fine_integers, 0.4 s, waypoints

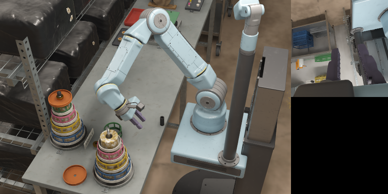R 293 274 243, -64 0 -77, 0 -100 0, 31. Base. Camera -85 1289 1382, 24 -70 -68, -95 -30 -3
29276,27356,24316,29545,-97,-10598,3053,0,0,0

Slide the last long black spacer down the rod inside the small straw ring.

28963,14987,16455,28951,-32,-12089,3053,-2,1,1
